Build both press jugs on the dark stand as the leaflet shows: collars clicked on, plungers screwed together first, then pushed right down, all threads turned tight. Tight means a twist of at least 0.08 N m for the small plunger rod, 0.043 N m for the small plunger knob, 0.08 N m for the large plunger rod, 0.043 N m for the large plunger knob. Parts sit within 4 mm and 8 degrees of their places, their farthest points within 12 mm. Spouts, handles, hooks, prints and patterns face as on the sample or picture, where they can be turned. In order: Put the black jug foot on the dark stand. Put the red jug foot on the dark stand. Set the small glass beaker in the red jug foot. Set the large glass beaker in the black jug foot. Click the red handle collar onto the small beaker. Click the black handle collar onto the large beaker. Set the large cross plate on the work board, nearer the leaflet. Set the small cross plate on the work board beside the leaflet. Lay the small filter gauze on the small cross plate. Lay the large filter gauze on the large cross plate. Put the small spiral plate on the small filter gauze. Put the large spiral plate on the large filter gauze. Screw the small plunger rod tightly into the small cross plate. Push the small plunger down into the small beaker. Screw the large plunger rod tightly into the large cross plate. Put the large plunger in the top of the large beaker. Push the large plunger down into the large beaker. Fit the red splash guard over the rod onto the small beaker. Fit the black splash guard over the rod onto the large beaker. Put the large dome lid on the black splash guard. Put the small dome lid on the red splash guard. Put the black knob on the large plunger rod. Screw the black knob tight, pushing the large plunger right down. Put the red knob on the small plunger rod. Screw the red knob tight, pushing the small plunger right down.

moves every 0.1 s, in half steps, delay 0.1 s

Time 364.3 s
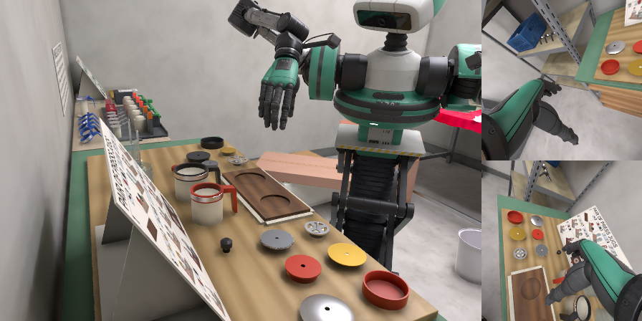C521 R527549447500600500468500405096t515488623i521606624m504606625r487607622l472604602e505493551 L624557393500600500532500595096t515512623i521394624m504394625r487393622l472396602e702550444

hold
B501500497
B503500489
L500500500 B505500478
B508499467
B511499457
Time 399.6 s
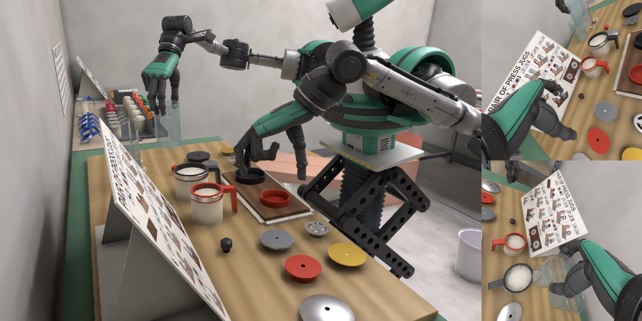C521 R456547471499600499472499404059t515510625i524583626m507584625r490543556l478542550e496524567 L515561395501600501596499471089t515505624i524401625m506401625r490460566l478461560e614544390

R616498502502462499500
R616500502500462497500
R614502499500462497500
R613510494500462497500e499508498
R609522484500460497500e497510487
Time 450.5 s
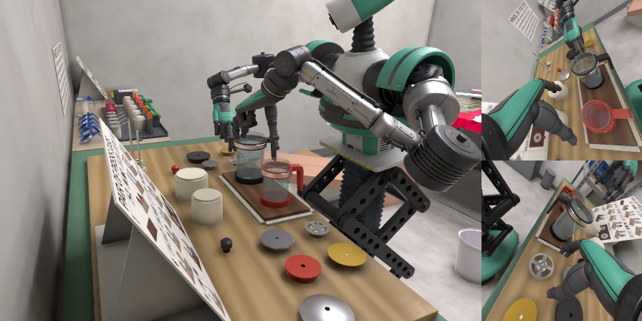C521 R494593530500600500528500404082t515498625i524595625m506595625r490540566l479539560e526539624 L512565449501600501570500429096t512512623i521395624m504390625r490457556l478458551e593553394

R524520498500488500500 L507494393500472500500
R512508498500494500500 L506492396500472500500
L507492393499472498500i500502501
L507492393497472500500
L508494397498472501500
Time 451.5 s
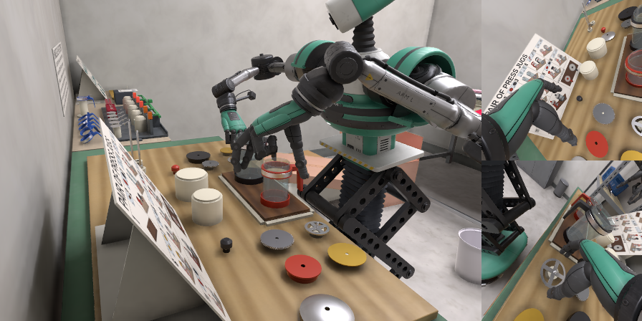C521 R499598529499600500538500408082t515498625i524595625m506595625r490540566l479539560e525540624 L515561396501600501595500469096t512513623i521397625m504390625r490457556l478458551e614545390

Li500498499
L500500503500500500500i500498499
Li500501500
hold
R500506500
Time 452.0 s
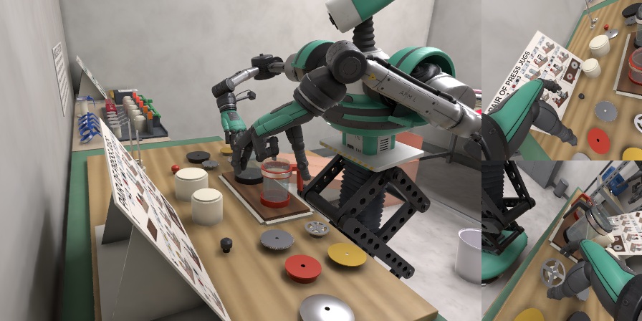C521 R499598530499600500538500408082t515498625i524595625m506595625r490540566l479539560e525540624 L515561395501600501595500470096t512513623i521394624m504390625r490457556l478458551e614545390

R498520501 Li500502501
R500530503
R501532502e496498498
R500524500 Li500499500e504492499
R500512500 Li500498499
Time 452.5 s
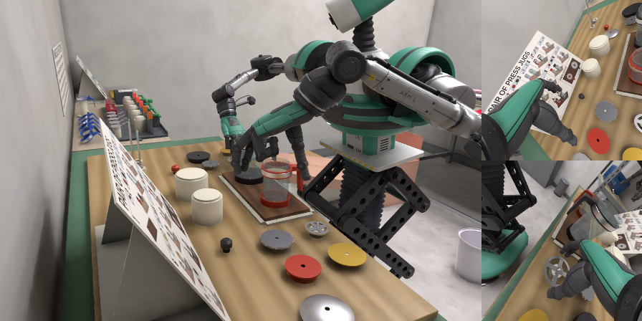C521 R499604530500600500538500408082t515498625i524595625m506595625r490540566l479539560e525540623 L515561395501600501595500470096t512513623i521397625m504390625r490457556l478458551e614545390

Li500497499
hold
R500498500 Li500498500
Li500498499
Rt500504500i497496500m498495500 Li500497499
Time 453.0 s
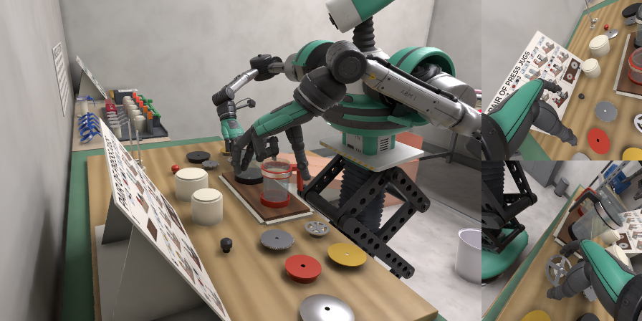C521 R499606530500600500538500408082t515498625i524595625m506595625r490540566l479539560e525540623 L515561395501600501595500470096t512513623i521395625m504390625r490457556l478458551e614544390

Rt501505500i497495501 Li500499500
Rt501505500i498495501m498495500 Li500501501
Rt501505500i500495500m499495500 Li500499500
Rt501504500i500498500
Rt500504500i500499500m500497500
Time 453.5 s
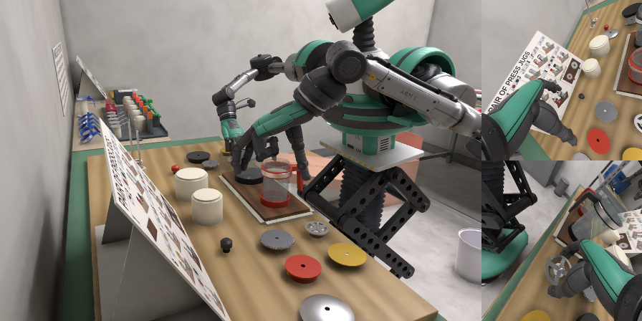C521 R499605530499600500538500408070t516504625i521589626m504589625r490540566l479539560e525540623 L515561395501600501595500470096t512513623i521394624m504390625r490457556l478458551e614544390

Rt500504500i500498500m500497500 Li500499500
Rm501496500
Rt500504499i500498500
Rm501496500
Ri500498500m500496500 Li500501500
Rt499507500
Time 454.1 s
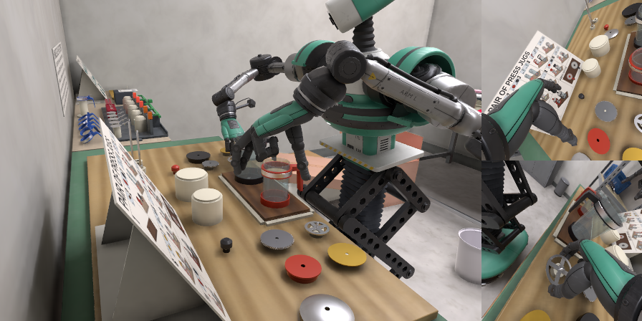C521 R499606530500600500538500408066t517506624i521588626m505587625r490540566l479539560e525540623 L515561395501600501595500470096t512513623i521393624m504390625r490457556l478458551e614544390

Li500502501
R500498500
R500484500
R497468500 Li500499500
R485450497 Li500498499
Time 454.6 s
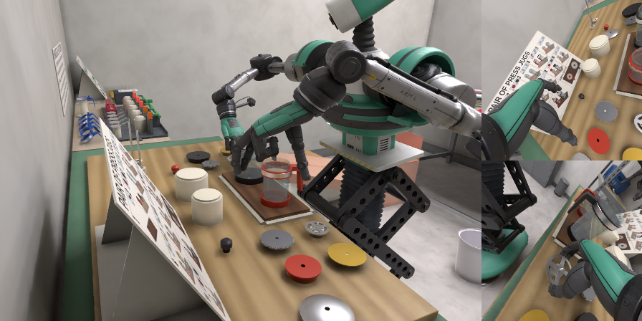C521 R499603530499600500538500408066t516506624i521587626m504587626r490540566l479539560e525540623 L515561395501600501595500470096t512513623i521395624m504390625r490457556l478458551e614544390

R467438491
R445434484
R428436479 L499500498i500498500
R419440474
R419442469 Li500498499
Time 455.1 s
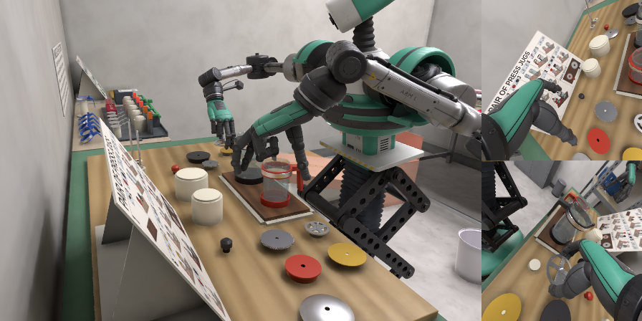C521 R486587526500600500538500408066t516506624i521587626m504587626r490540566l479539560e519539619 L515561395501600501595500470096t512513623i521395624m504390625r490457556l478458551e614544390

R426458449 Li500501500
R435474432
R444488417
R448498410e449500407 Li500502501
R455504405e456498404
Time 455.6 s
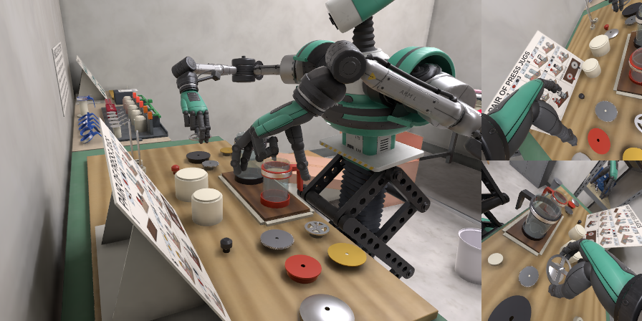C521 R468579510500600500539500408066t516506624i521587626m504587626r490540566l479539560e505541600 L515561395501600500595500470096t512513623i521396624m504390625r490457556l478458551e614544390

R462506404e465500405
R483514402e474504410 Li500499500
R504522402e482508419 Li500498499
R520526408e489508431 Li500497499
R524530417e494510440
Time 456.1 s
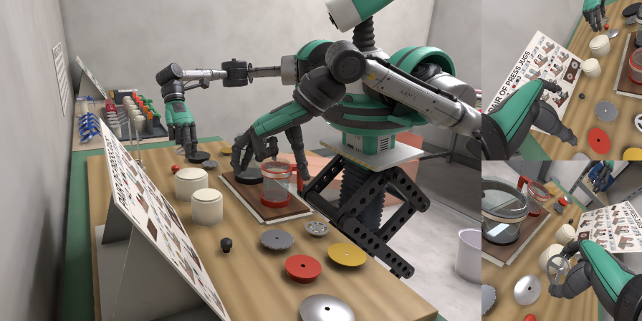C521 R463582484501600500539500408066t516506624i521587626m504587626r490540566l479539560e496541576 L515561395501600500595500470096t512513623i521397625m504390625r490457556l478458551e614544390

R521522435e497508453 Li500498500
R515516456e499506467 Li500498499
R509508477 Li500498499
Li500501500
hold
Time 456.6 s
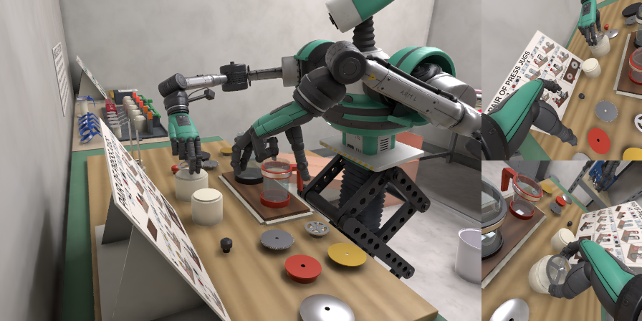C521 R467587471500600500538500408066t516506624i521587626m504587626r490540566l479539560e495543564 L515561395501600501595500470096t512513623i521394624m504390625r490457556l478458551e614544390

hold
R500506503 Li500502501
R500516503
R500518503
R501516502 Li500499500
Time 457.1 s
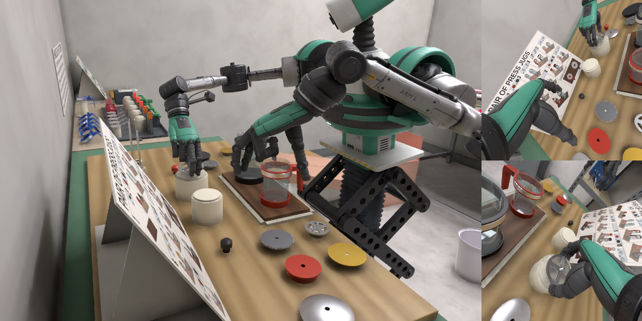C521 R467589471500600500538500408066t516506624i521587626m504587626r490540566l479539560e495544565 L515561395501600501595500470096t512513623i521397625m504390625r490457556l478458551e614544390

Li500498499
Li500497499
Rt499504501m500498500
Rt499505501 Li500498500
R500504500t499504501 Li500498499
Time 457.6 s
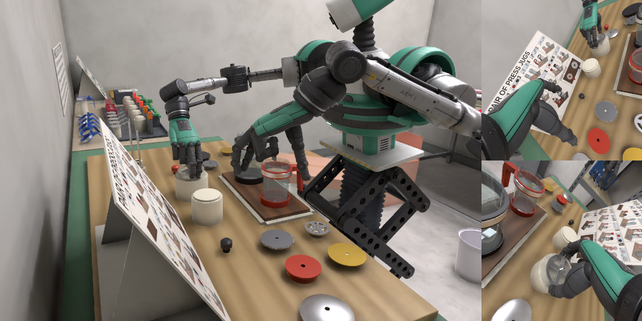C521 R467590471500600499538499408066t516505624i521587626m504586625r490540566l479539560e496545565 L515561395501600501595500470096t512513623i521396625m504390625r490457556l478458551e614544390

Rt500502500i500499500m500499500 Li500497499
Rt501500499i500501500m500501500 Li500499500
Rt501499499i500502500m500502500
Rt500499499i500503500m500503500 Li500499500
Rt500498500i500503500m500504501
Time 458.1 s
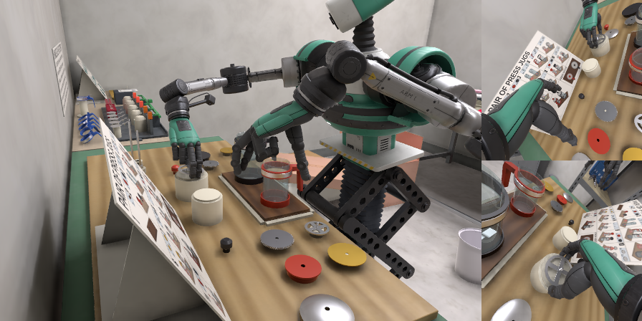C521 R467590471500600499538499408069t516504624i521588626m504586625r490540566l479539560e496545565 L515561395501600501595500470096t512513623i521394624m504390625r490457556l478458551e614544390

Rt500494500i500506500m500508501
Rt499494501i501506500m501511501
Ri502503499m502509500
R500498500t499499501i502501500m502502500
Rt500501500
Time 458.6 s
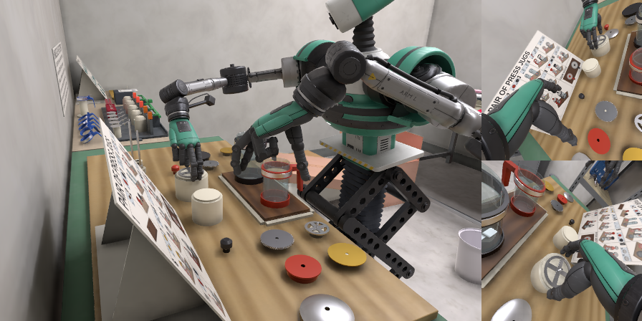C521 R467591471500600500538500408084t515497624i523594625m505597625r490540566l479539560e496545565 L515561394501600501595500470096t512513623i521394624m504390625r490457556l478458551e614544390

hold
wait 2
R500496500 L501500502t503499500i502501500m502503500r500501502l500501502
R500482500 L508508506500506500500t503494502i503507501m502510500r500503510l501503509
R500464503500502500500 L516518513500516500500t502488502i502512501m502515500
R498450520500508500500 L528532524500528500500t500487501i501509500m501512500
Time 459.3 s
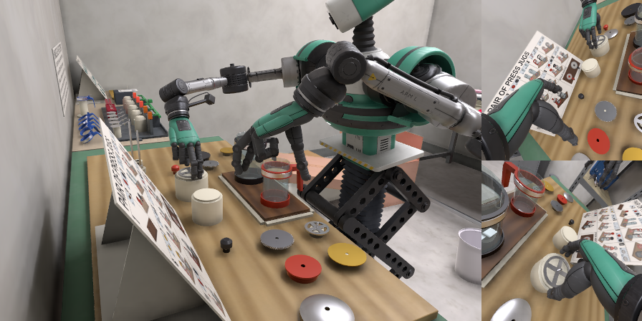C521 R467589471500600500538500408082t515498624i523595626m506596626r490540566l479539560e496544565 L515562395501600501595500469096t515511623i522399626m505394625r490459559l478459553e615544390

R493446542500516500500 L537544535500538500500t500490500m500512500
R485448570500528500500e506474579 L547558544500550500500t500493499i500506499m500505500
R483456592500536500500e514474598 L554568549500558500500t500499500i500503500m500505500
R482462601500540497500e525478604 L558572551500560500500t500497500i500503500m500503500
R484462602500542497500 L559572552500562500500t500497500m500503500
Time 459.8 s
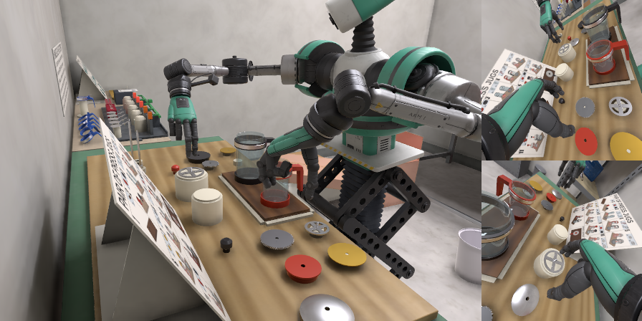C521 R464577485499600500520500402082t515498624i523595626m506596626r490540566l479539560e497538581 L526575404500600500576500435070t515496624i523411626m506410625r490460566l479461559e624543391

R482462601500542500500 L559574552500562500500t500493500i500502500m500504500r500500497l500500498
R481462602500542500500 L557572549502560499500t501500500i500499500m500501500r500500501l500500501
R481462602502542499500 L550562541502554499500t500501500i500501500r500500501l500500501
R481462599502540499500 L542552538502546499500m500499500
R483464592500538500500 L532538528502532499500
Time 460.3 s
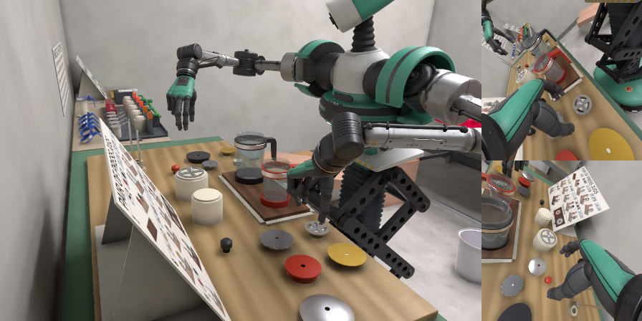C521 R460567512500600499481499402082t515498624i523595626m506596626r490540566l479539560e507534605 L541594418500600500532500405065t515493625i523412626m506413625r490460566l479461560e628543391

R486470582500534500500 L520526517502522499500
R489478561502526499500 L509512508
R492484540502516499500
R495492519501508502500 L500500500499500498500
hold
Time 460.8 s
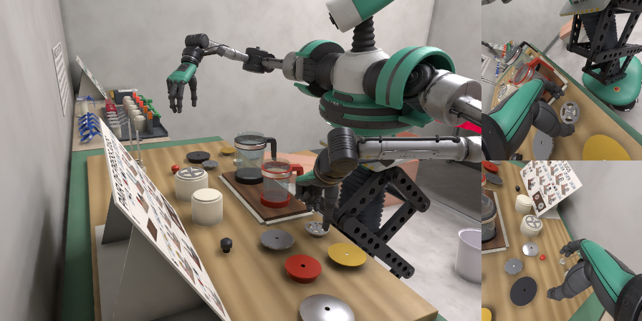C521 R456560532500600499455499411082t515498624i523595626m506596626r490540566l479539560e517533617 L546600422501600501514501401066t515494624i523413626m506413625r490460566l479461560e628544392

hold
hold
L500514497
L500528497
L500534500
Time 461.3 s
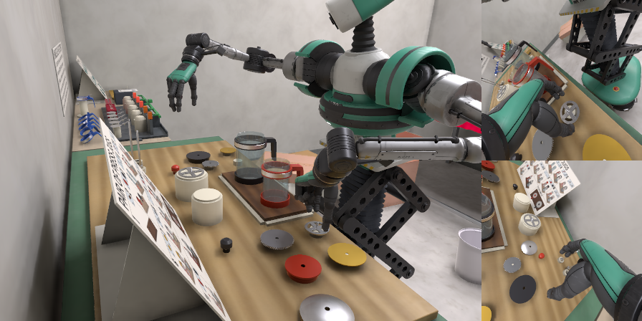C521 R456559532499600499454499411082t515498624i523595626m506596626r490540566l479539560e517532617 L546601422501600501514500401066t515494624i523413626m506413625r490460566l479461560e627545392

L500528500
L500516500
hold
L501500502
hold
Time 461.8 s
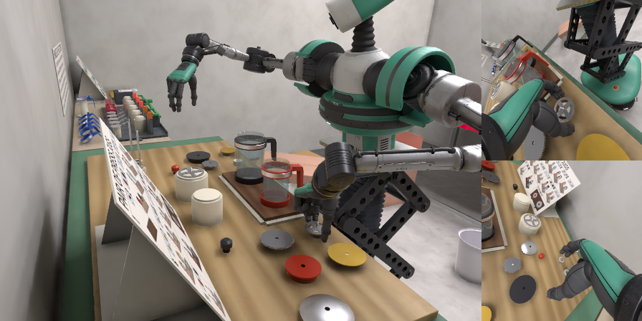C521 R456559532499600499454499411082t515498624i523595626m506596626r490540566l479539560e517532617 L546607422501600501514500401066t515494624i523413626m506413625r490460566l479461560e627547392

Lt501492500i498505500m498504500
Lt501490500
Lt501491500i498505500m498504500
Li499505500m499504500
Lt501497500i500505500m500504500
